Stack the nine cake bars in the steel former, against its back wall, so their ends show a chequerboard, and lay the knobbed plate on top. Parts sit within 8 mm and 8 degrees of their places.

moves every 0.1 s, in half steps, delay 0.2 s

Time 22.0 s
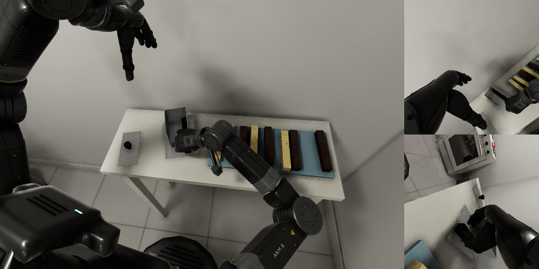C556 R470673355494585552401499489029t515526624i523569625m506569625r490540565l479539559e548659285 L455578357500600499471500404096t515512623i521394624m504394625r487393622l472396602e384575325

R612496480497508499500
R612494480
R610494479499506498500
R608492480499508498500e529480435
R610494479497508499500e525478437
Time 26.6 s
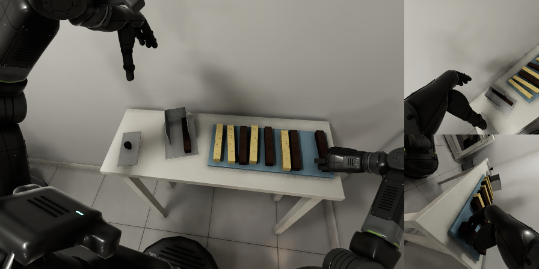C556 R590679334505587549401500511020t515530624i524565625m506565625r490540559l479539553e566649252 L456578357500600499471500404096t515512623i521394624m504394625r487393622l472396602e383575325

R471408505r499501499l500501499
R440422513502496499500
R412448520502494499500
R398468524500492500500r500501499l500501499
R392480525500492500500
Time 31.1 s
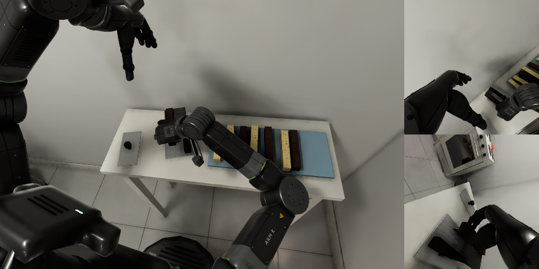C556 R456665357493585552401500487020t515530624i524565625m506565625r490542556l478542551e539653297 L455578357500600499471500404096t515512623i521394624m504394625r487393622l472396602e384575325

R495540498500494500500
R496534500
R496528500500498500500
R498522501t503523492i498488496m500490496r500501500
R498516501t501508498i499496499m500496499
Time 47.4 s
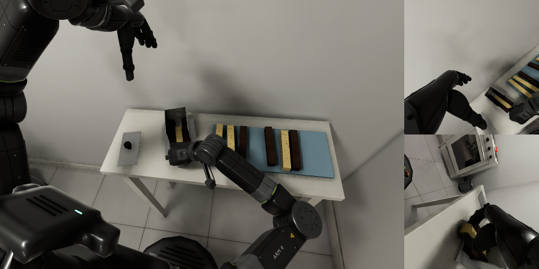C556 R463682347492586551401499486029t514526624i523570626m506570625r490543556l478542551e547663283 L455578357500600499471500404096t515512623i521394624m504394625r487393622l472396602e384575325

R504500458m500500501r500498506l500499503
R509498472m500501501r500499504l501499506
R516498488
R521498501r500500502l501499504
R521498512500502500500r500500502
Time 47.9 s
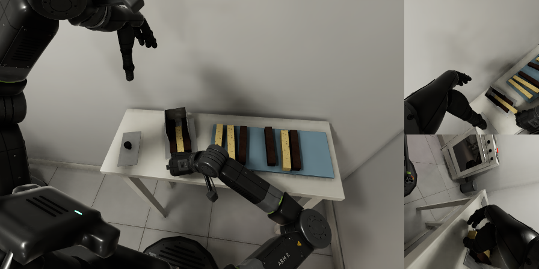C556 R465682337493586550401500487031t515524624i524570626m506570626r490540562l478540557e551663278 L455578357500600499471500404096t515512623i521394624m504394625r487393622l472396602e384575325

R511498523r500500502
R501498535r500500502
R495498545r500500502
R493498545
R494498534
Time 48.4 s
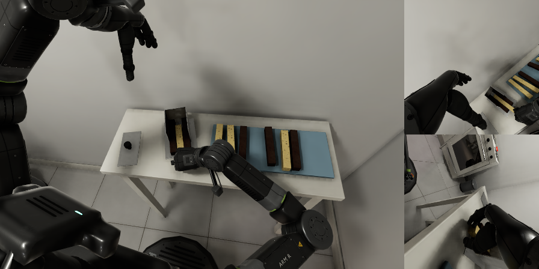C556 R468682343494586550401500487031t515524624i524570626m506570626r490540565l479539559e551662278 L456578357500600500471500404096t515512623i521394624m504394625r487393622l472396602e384575325

R495496522
R496496511
R498498505
hold
hold
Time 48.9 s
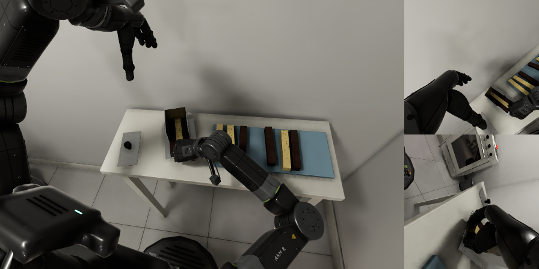C556 R467682350494586550401500487031t515524624i524570626m506570626r490540566l479539559e548662283 L455578357500600500471500404096t515512623i521394624m504394625r487393622l472396602e384575325

hold
R499492483m500500499
R503482470
R509454467e519472489
R515432475500502500500i500499500
R536432487500512500500t500501500m500499500
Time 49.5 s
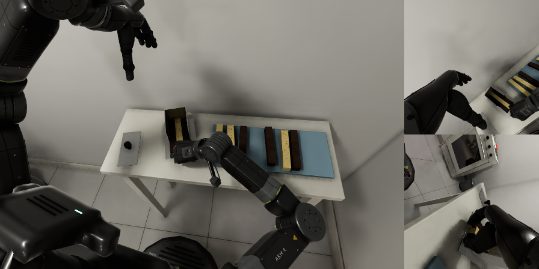C556 R468680346494586550401500487031t515524624i524570626m506570625r490540566l479539559e550660281 L455578357500600499471500404096t515512623i521394624m504394625r487393622l472396602e384575325

R557452499500524500500
R574472507500532500500
R579486509500532500500
R579502509500524500500
R572514508499512498500
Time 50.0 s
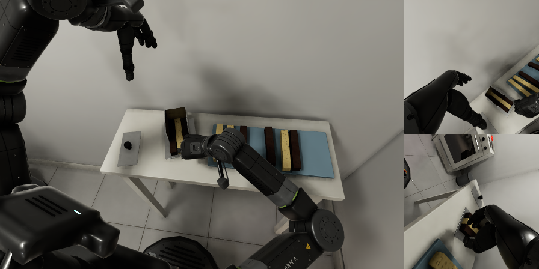C556 R481668345502586551400500504030t515525624i524569626m506569625r490540566l479539559e557654273 L455578357500600499471500404096t515512623i521394624m504394625r487393622l472396602e384574325

R554520506499504498500
R530516503
R514508502
R504502500
R500500500
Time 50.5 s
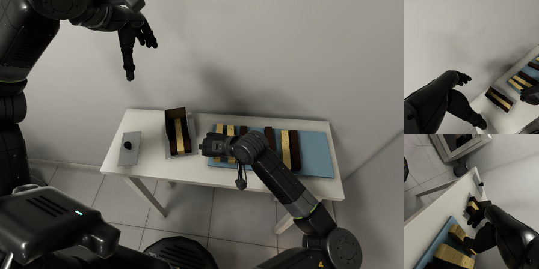C556 R495671347506586550401500512030t515525624i524569626m506569625r490540566l479539559e560654266 L456578357500600499471500404096t515512623i521394624m504394625r487393622l472396602e384574325

hold
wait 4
R496496497
hold
hold
hold
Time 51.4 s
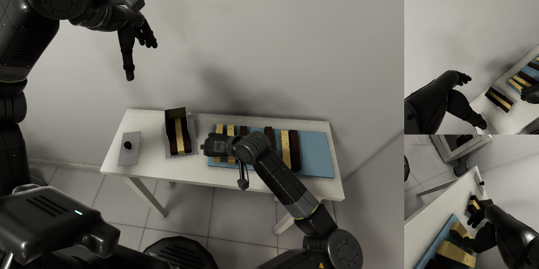C556 R496671347506586550401500512030t515525624i524569626m506569625r490540566l479539559e560654265 L456578357500600500471500404096t515512623i521394624m504394625r487393622l472396602e384574325

R497504499
R497512499
R497520499
R497522499500502500500
R497524499
R496522497t500502501i500496500m500498501
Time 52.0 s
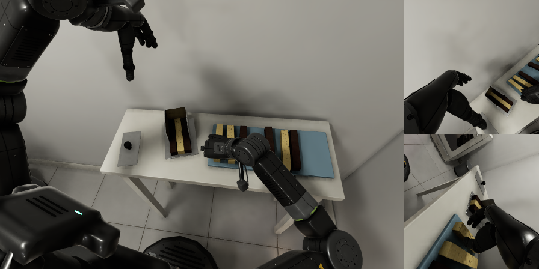C556 R496674347507586550401500512030t515525624i524569626m506569625r490540566l479539559e560655265 L456578357500600500471500404096t515512623i521394624m504394625r487393622l472396602e384574325

R497516499t500504501i500494500m500496501
R497510499t500505500i500494500m500495500
R497506499i500498500m500494500
Ri500498499m500499499
Rt501515496i499492498m500495498r500500499l500500499
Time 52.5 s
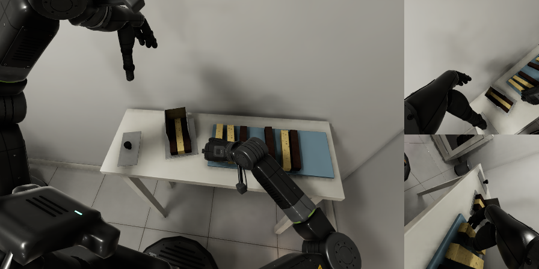C556 R496679347507586550401500513023t515527625i524565626m506565626r490540566l479539559e560657264 L455578357500600500471500404096t515512623i521394624m504394625r487393622l472396602e384574325

Rt503526491i498487496m500490495r500500497l500500497
Rt504533487i498483494m500486494
Rr500500497l501501497
Rm499486494r500500497
Ri497483494l501501498
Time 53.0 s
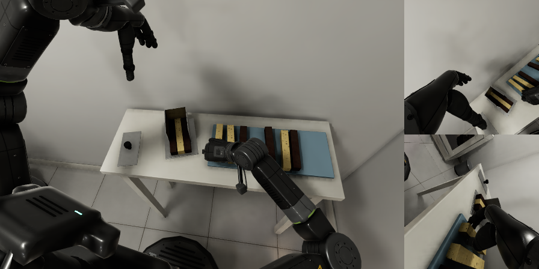C556 R496679347507586550401500513020t515529624i524564626m507564625r490540563l479539557e560658263 L456578357500600499471500404096t515512623i521394624m504394625r487393622l472396602e384575325

Rr500500497l500500498
R499490498
R499470498t505531487r500501497l500500498
R497440499
R496412500e502462523
R494396501r500501499l500501499e498452534
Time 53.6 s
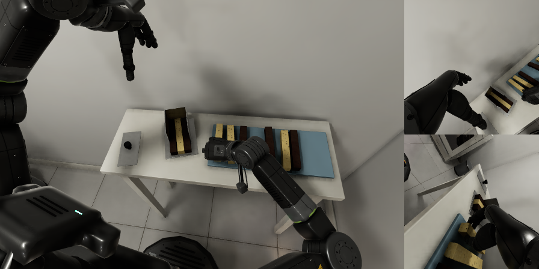C556 R496674347507587550401500513020t515529624i525564626m506564625r490541557l479540552e560656265 L456578357500600499471500404096t515512623i521394624m504394625r487393622l472396602e384574325

R489388505e494450543
R478402515500492500500
R461432530503480501500r499501499l500501499
R443462538504470500500
R423484543504464500500
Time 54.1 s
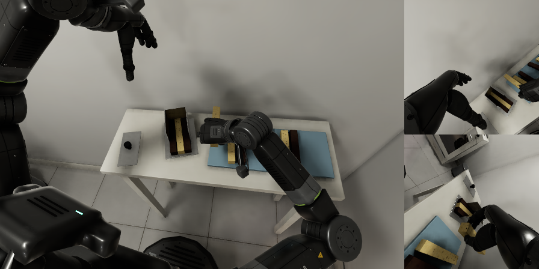C556 R493652349505586550400500510020t515529624i525564626m506564625r490541557l478541551e559646273 L455578357500600500471500404096t515512623i521394624m504394625r487393622l472396602e384575325

R411494536504470498500
R403500524
R414500510503496501500
R436500501
R466498498
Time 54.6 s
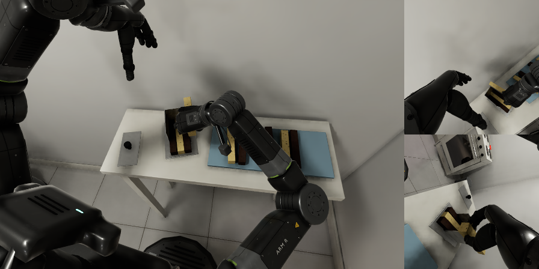C556 R472649358494585552401500488020t515529624i525564626m506564625r490542556l478542551e547645291 L455578357500600499471500404096t515512623i521394624m504394625r487393622l472396602e384575325

R484498499
R493500499
hold
hold
hold
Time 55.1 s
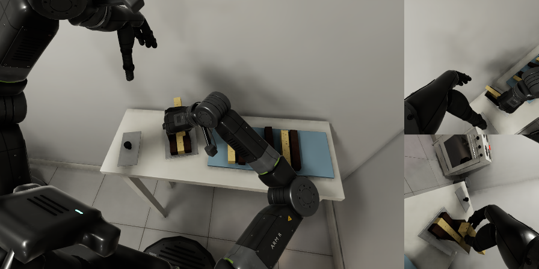C556 R466650358493585552401500488020t515529624i525564626m506564625r490542556l478542551e542645295 L455578357500600500471500404096t515512623i521394624m504394625r487393622l472396602e384575325

Rt506531488r500501500
hold
hold
R501498497
hold
hold
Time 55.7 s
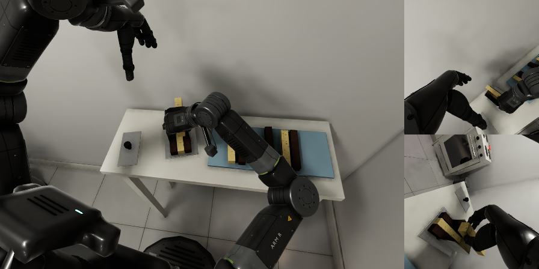C556 R466650358493585552401500488020t516529624i525564626m506564625r490543556l478542551e542645295 L455578357500600499471500404096t515512623i521394624m504394625r487393622l472396602e384575325

hold
R499516498
R502536499500498500500t504531487i496482493e506516490
R503560501e508530483
R505570502498498501500e507538481
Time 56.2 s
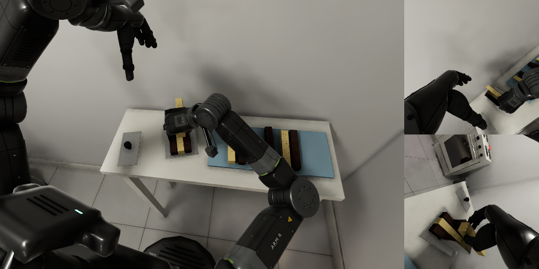C556 R466652358493585552401500488020t516529624i524564626m506564625r490543556l478542551e543646295 L455578357500600500471500404096t515512623i521394624m504394625r487393622l472396602e384575325

R504568500
R506558499500502500500
R504542500503506501500
R503536501500506500500
R501530502
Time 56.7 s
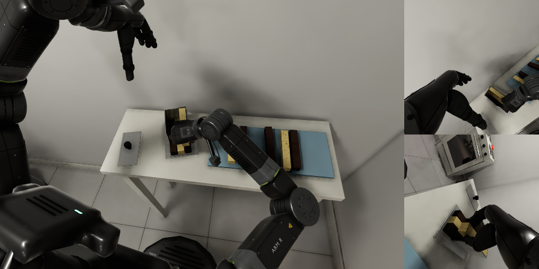C556 R467668359493585552401499487020t515529624i523564625m506564625r490543556l478542551e544654290 L455578357500600499471500404096t515512623i521394624m504394625r487393622l472396602e384575325

R501526502t504524492i499486496m500489496
R499516503t501508498i500495499m500496499
R501508502t500499500i499500500m499500500
Rt500499500i499501500m499501500
Rt500499500i499502500
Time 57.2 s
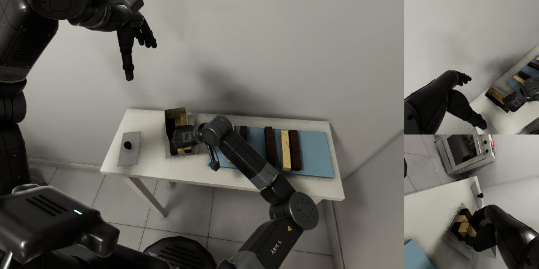C556 R468675360493585551401499489022t515528624i524564626m507565626r490543556l478542551e545658288 L455578357500600500471500404096t515512623i521394624m504394625r487393622l472396602e384574325

R499496498t501498499i500502499m500501499
R499494498t501495499i500504499m500504499r500499501l500499501
Rt500496500m501504499r500499502
Ri501502500r500498506l501498505
Rt500500501m500500501r500499504l501499503
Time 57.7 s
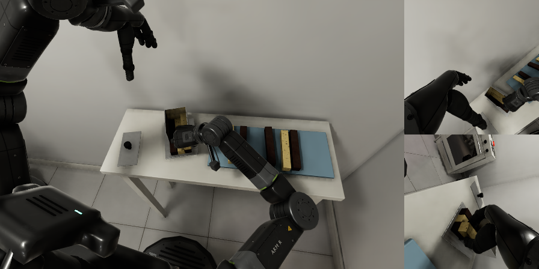C556 R468675360494585552401499489030t515524624i523569625m506569625r490542556l478541551e545658288 L455578357500600499471500404096t515512623i521394624m504394625r487393622l472396602e384575325

Rl501499506
Rt500501500r500500502
R499488494l500499504
R499472485r500500502
R512454474500502500500t500501500i500499500m500499500r500499503
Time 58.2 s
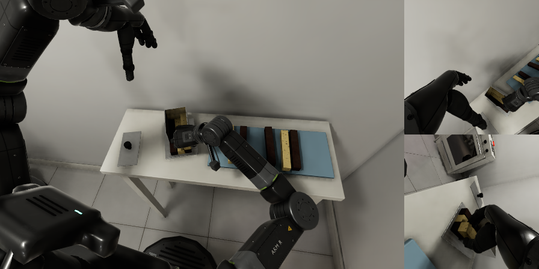C556 R468674360494585552401499489032t515523625i524570625m506570626r490541562l479539558e545658288 L455578357500600499471500404096t515512623i521394624m504394625r487393622l472396602e384574325

R533444467500504500500r500500502
R561452465500506500500r500500502
R586476470499510498500
R603498475497512499500e550490428
R609504477497512499500
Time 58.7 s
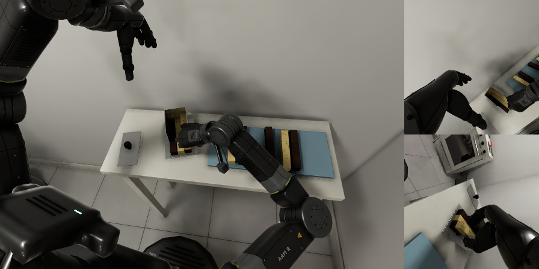C556 R476664353495585552400499493030t515524624i524569625m506569626r490540565l478539560e550654284 L455578357500600499471500404096t515512623i521394624m504394625r487393622l472396602e384574325

R609506477497512499500
R604512477496512497500
R601520479496510497500
R594526480499506498500
R576526484
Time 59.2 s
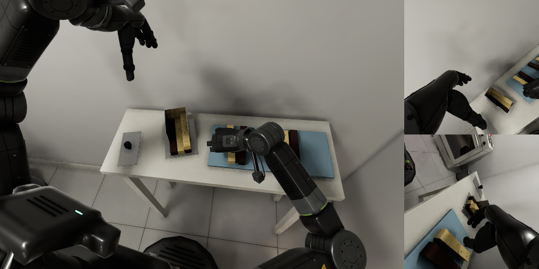C556 R507667347502587550400500504030t515525624i524569625m506569626r490540566l478539560e562652262 L456578357500600500471500404096t515512623i521394624m504394625r487393622l472396602e384575325

R552518489
R526510494
R512504497
hold
hold
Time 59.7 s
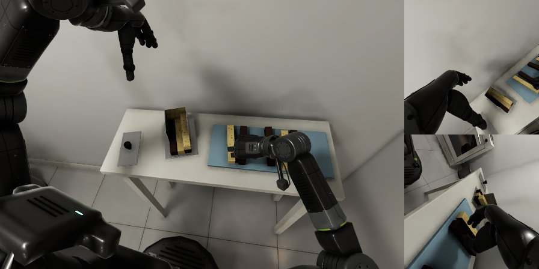C556 R519672345503586550400500505030t515525624i524569625m506569626r490540566l478539560e564653254 L456578357500600500471500404096t515512623i521394624m504394625r487393622l472396602e383575325

hold
hold
R497498499
R496498500
hold
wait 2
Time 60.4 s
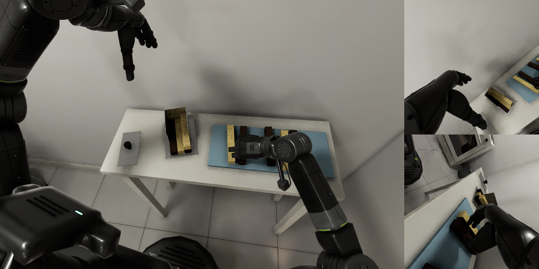C556 R519672345503587550400500505030t515525624i524569625m506569626r490540566l478539560e564653254 L456578357500600500471500404096t515512623i521394624m504394625r487393622l472396602e384575325

R496508497
R498518496
R498520496
R497514499
R491508500
R485502501e501496502
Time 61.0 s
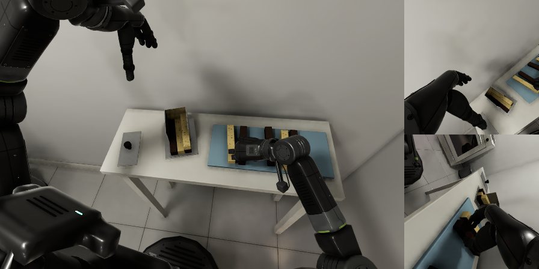C556 R519676345503586550400500505030t515525624i524569625m506569626r490540566l478539560e564654253 L456578357500600500471500404096t515512623i521394624m504394625r487393622l472396602e384575325

R482498500
R484496499
R488490499500502500500
R488482499500506500500
R463476502500510500500
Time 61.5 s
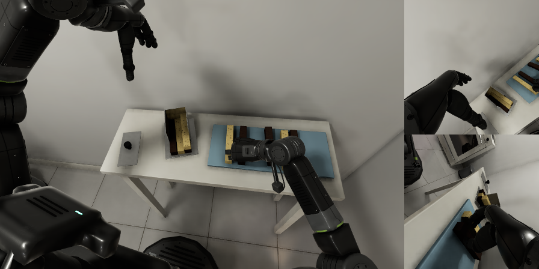C556 R517676345503587550400500505030t515524624i524569625m506569626r490540566l478539560e564653253 L455578357500600499471500404096t515512623i521394624m504394625r487393622l472396602e384575325

R436478501500512500500
R443482501500508500500
R467488500500504500500
hold
hold
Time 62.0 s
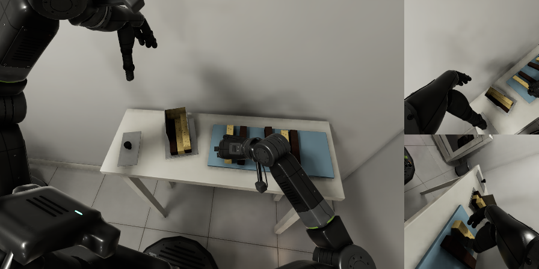C556 R507672345507587549401500513030t515524624i524569625m506569626r490540566l478539560e563653258 L455578357500600499471500404096t515512623i521394624m504394625r487393622l472396602e384575325

hold
hold
hold
R495504498
R495512498
R495520498
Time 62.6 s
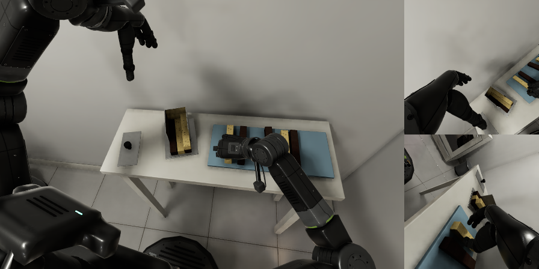C556 R507672345507587549401500513030t515524624i524569625m506569626r490540566l478539560e563653258 L456578357500600500471500404096t515512623i521394624m504394625r487393622l472396602e384575325

R497522499
R497522499
R497520499t500503500i500498500m500496500
R497516499t500505500i500496500m500494500
R497512499t500505500i500496500m500494500
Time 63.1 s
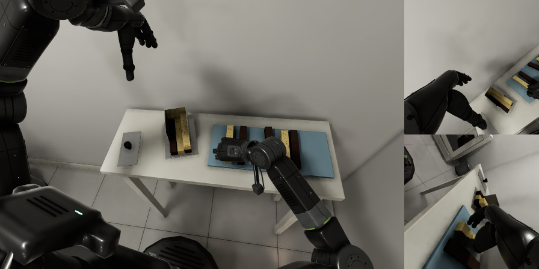C556 R506677345506587549401500513030t515525624i524569625m506569626r490540566l478539560e563655257 L456578357500600500471500404096t515512623i521394624m504394625r487393622l472396602e384575325

R499506498t499500500i500496500m500500499
R499504498t500501500i500501500m500498499
Rt502513497i499496499m500493498r500500499l501501499
R497500499t503525492i499490497m500487496r500500497l501500497
Rt504532487i498485495m499484493l501500497
